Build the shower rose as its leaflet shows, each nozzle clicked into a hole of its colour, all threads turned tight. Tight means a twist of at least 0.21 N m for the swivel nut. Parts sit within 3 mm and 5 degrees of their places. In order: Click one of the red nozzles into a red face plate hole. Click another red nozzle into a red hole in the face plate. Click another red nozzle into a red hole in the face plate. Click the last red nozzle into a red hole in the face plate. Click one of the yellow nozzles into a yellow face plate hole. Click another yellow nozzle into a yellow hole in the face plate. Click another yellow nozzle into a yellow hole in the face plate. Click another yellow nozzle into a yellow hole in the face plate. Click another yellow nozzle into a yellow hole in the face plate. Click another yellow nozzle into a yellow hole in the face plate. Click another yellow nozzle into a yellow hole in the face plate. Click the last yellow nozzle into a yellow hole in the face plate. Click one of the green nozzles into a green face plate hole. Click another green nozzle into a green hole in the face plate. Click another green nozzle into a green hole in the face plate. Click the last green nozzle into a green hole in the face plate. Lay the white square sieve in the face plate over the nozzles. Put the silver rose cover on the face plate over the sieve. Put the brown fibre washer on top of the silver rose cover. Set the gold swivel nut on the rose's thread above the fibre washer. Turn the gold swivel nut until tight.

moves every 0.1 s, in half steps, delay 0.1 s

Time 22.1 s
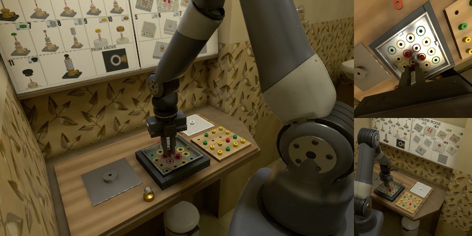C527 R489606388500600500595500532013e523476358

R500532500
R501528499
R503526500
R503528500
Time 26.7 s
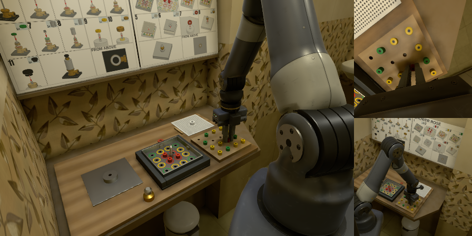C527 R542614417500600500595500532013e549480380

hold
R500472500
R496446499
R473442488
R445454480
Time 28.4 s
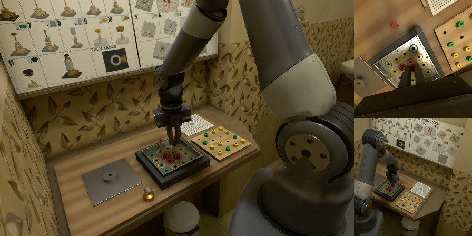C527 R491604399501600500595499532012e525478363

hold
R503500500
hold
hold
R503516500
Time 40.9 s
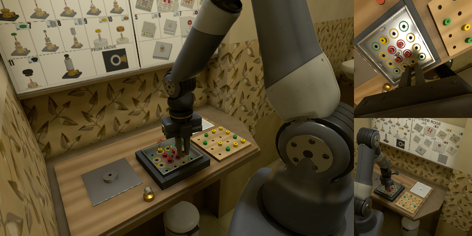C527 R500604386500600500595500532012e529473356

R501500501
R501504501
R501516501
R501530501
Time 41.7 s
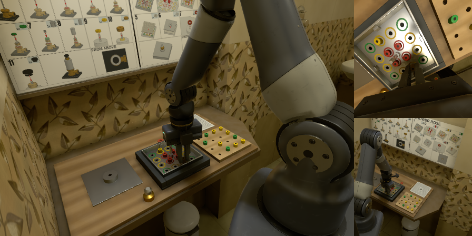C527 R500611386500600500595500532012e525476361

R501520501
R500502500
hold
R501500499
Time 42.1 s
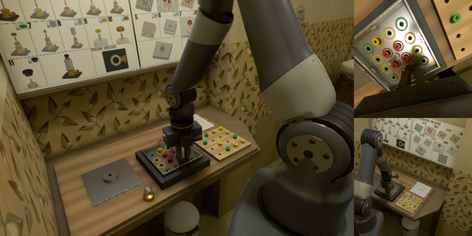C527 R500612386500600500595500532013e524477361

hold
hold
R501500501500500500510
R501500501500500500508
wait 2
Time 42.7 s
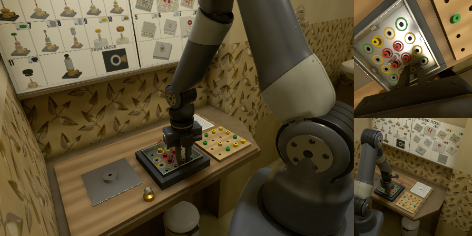C527 R500613386500600500595500532021e524477362

R501484499
R501456499
R516452512
R545474533
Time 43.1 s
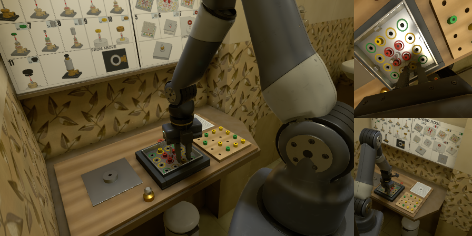C527 R500607386500600500595500532021e529473358

R566494550
R572500552
R570500551
R569500552
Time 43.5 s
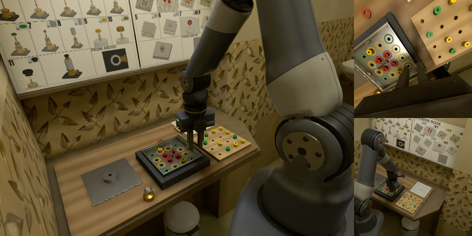C527 R514605396500600500595500532021e538473363

R569502552
R570502554
R563506547
R545516533
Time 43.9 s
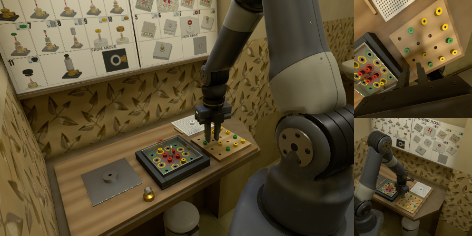C527 R529605408500600500595500532021e545474369

R528518520
R512510508
hold
hold
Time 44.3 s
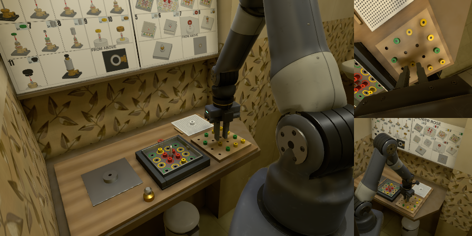C527 R534608412500600500595500532021e546476372

hold
hold
R500516497
R498532496
R499532499
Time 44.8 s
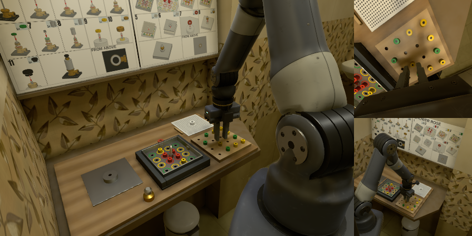C527 R534611411500600500595500532021e545478375

R500520500
R501510499
hold
hold
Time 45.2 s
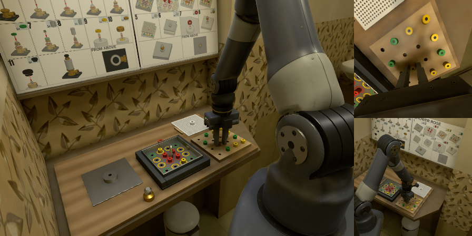C527 R534615411500600500595500532021e544479377

R500498500500500500479
hold
hold
hold
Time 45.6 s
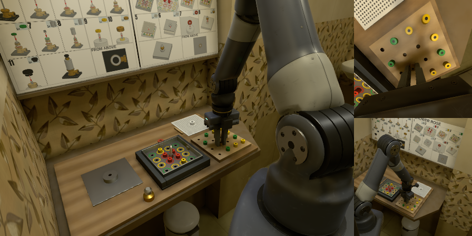C527 R534614411500600500595500532013e544479377

hold
hold
R500472500
R496446496
R472442477
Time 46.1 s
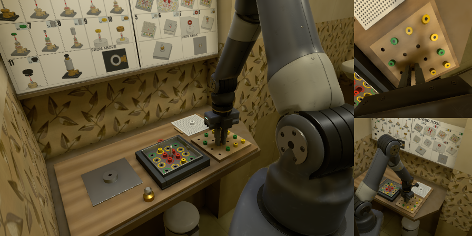C527 R534610411500600500595500532012e545476372

R444454457
R425472445
R418490438
R415500436
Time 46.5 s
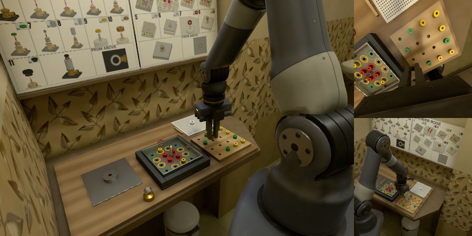C527 R521602402501600501595499532012e540472361

R414500437
R415500439
R417502437
R431510448
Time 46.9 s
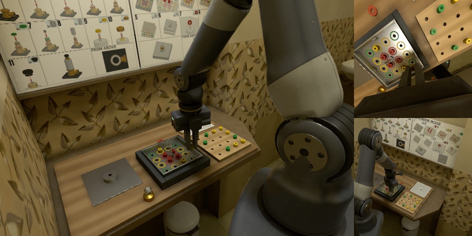C527 R502602388501600500595499532012e531472355

R450516465
R474512481
hold
hold
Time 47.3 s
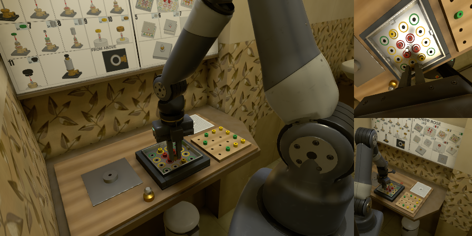C527 R493605381500600500595500532012e526473354

hold
hold
hold
R500516500
R500532500
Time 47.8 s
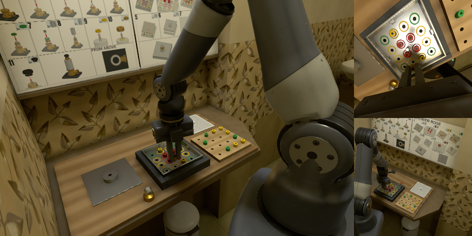C527 R493605381500600500595500532012e525474355

R501534501
R501526501
R501526499
R500530500
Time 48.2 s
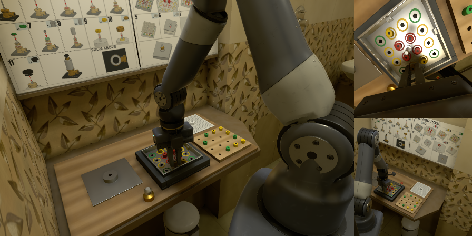C527 R493611381500600500595500532012e521477358

R500518500
R500502500
hold
R500500500
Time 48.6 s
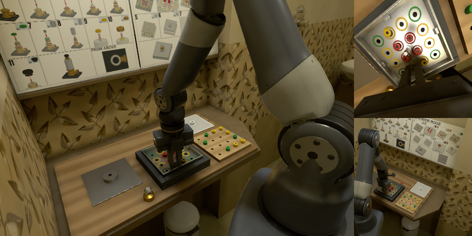C527 R493612381500600500595500532013e521477359

hold
hold
R500500500500500500510
R500500500500500500508
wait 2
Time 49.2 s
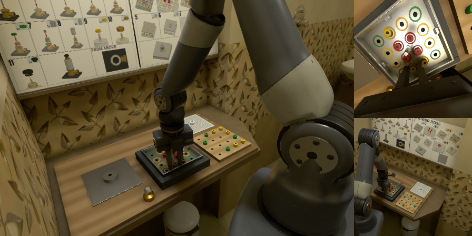C527 R493612381500600500595500532021e521477359

R503484500
R503456500
R515452519
R541474553
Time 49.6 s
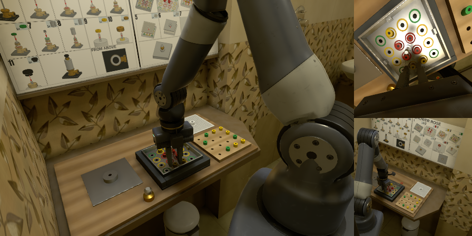C527 R493607382500600500595500532021e526474356

R557494580
R565500586
R565502586
R565500586
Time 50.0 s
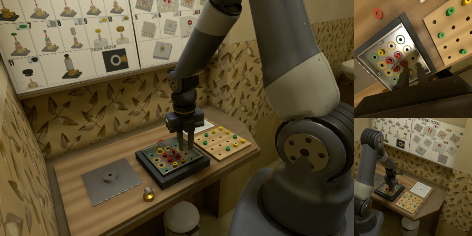C527 R506605398500600500595500532021e533475364

R563500585
R563500585
R565502586
R563500585
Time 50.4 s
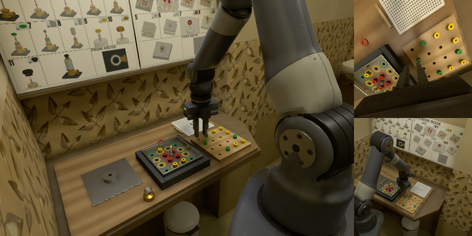C527 R520605417500600500595500532021e540478374

R556506575
R542518558500502500500
R527520533
R510510512
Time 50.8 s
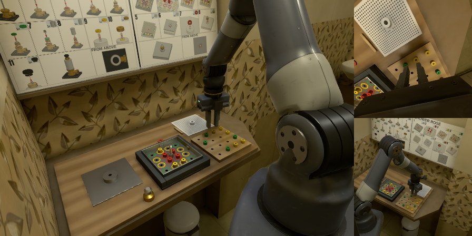C527 R531608432500600499595501531021e545483382

hold
hold
hold
hold
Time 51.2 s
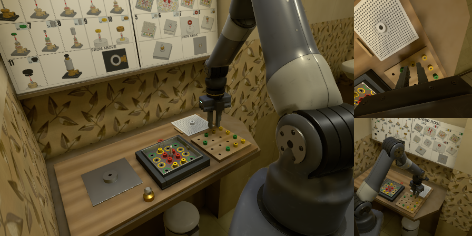C527 R531608433500600500595500531021e545483383

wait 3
R499516499
R500532497
R500530497
R501518499
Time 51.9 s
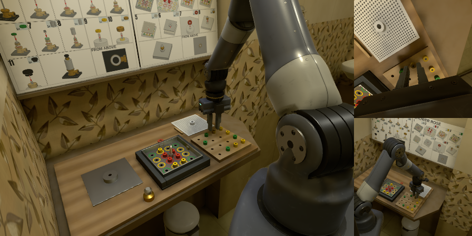C527 R531613432500600500595500531021e544486386

R500508500
hold
hold
R501500499500498500479
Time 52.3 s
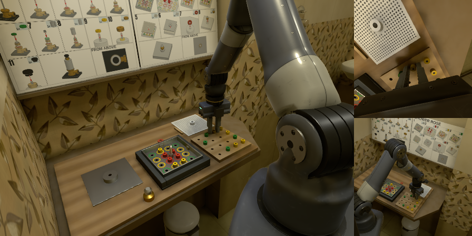C527 R531614433500600500595500531021e544487386

hold
hold
hold
hold
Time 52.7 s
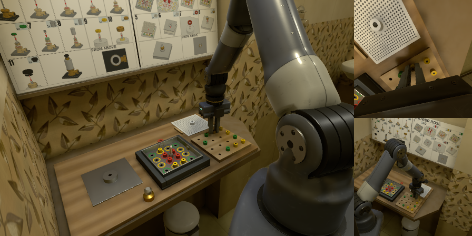C527 R531615433500600500595500532013e544487386

hold
R500472500
R494446497
R468440479
R439452460
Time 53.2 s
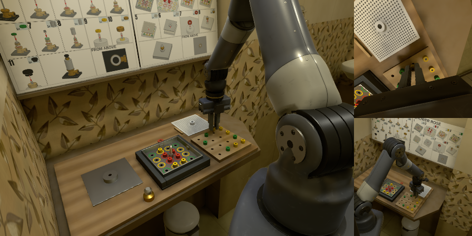C527 R530607432500600500595500532012e544482380

R419472450
R410490444
R408500443
R408500443
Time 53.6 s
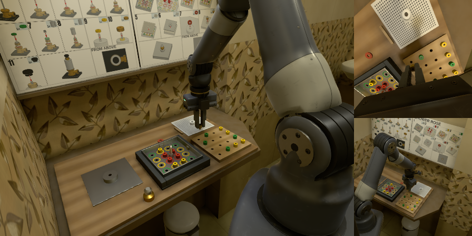C527 R512602421500600500595500532012e535479372

R407500442
R410500444
R426508454
R448514465
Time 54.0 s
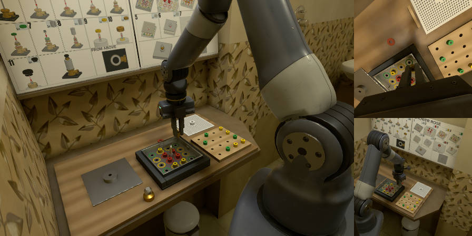C527 R492603409500600500595500532012e525479367

R472512483
hold
hold
R503498500
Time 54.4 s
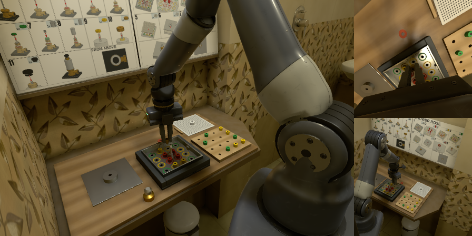C527 R486605406500600499595500532012e522481367

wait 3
R503498500
hold
hold
R501500501
hold
R500508500
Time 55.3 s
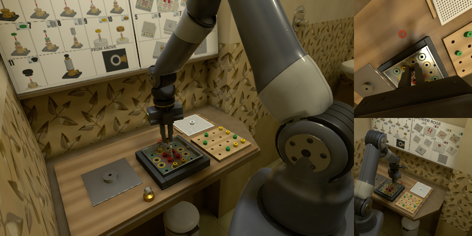C527 R487605406500600499595500532012e523481367

R501522499
R501532499
R503530500
R500526500
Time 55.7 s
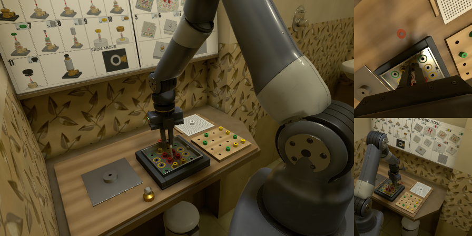C527 R486610406500600500595500532012e520483370

R501528499
hold
R501506499
R501500499
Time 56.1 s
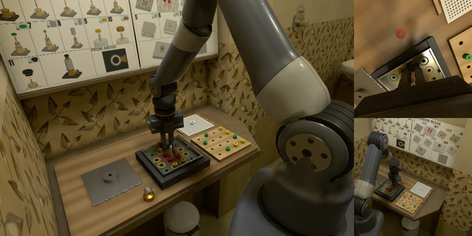C527 R486612406500600500595500532013e519485371

hold
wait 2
R501500499500502500510
R501500499500502500508
hold
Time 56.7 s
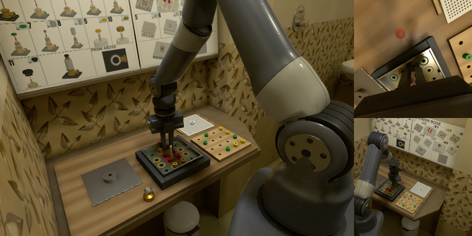C527 R487612406500600500595500531023e519485371

hold
R501494501
R501470501
R507448501
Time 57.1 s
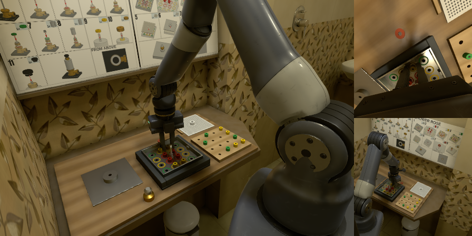C527 R487612406500600500595500531021e520483369

R543458501500508500500
R584486503500516500500
R602498504500520500500
R601500506500522500500
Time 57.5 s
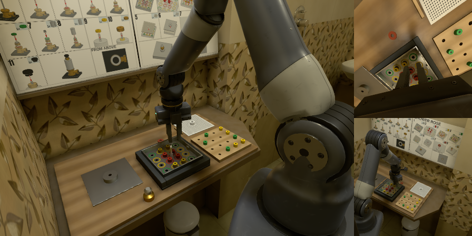C527 R499605407499600500597501524021e530477367

R602500504501522499500
R602498504500520497500
R599498504499520499500
R601500506500520500500
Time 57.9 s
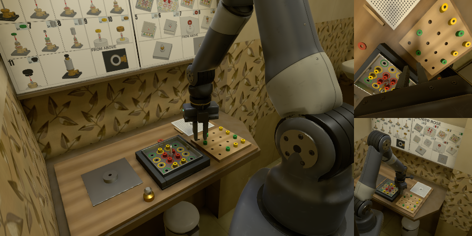C527 R521605408500600500600500508021e541474368

R601500506501520499500
R598502503501520499500
R579512502500516500500
R554520503499512499500
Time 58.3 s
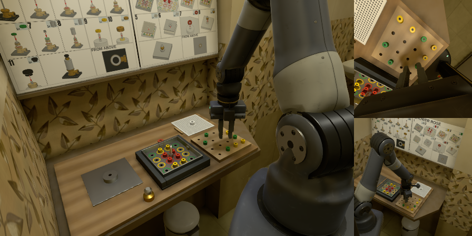C527 R542605408499600500600501493021e552473369

R528516502500506497500
hold
hold
hold
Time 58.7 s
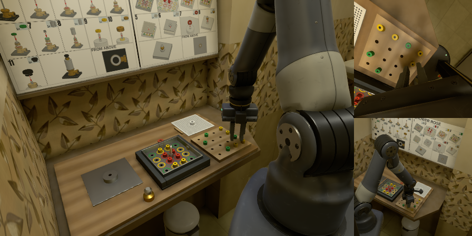C527 R548608409500600500599500489021e553474371

hold
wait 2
R499500501
hold
hold
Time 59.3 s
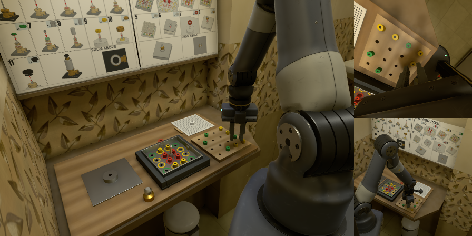C527 R547608409500600500599500489021e553474371

hold
R500516497
R500532497
R501532499
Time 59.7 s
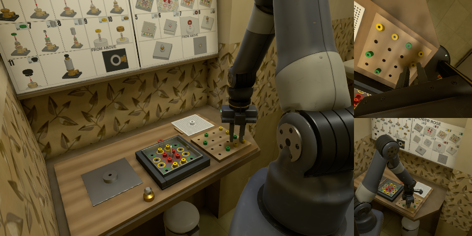C527 R547612409500600500599500489021e552476374

R501522499
hold
hold
hold
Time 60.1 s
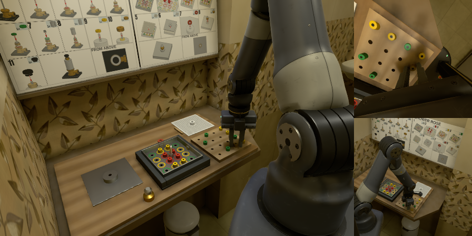C527 R547614408500600500599500489021e552478377

R500500500500500500479
hold
hold
hold
hold
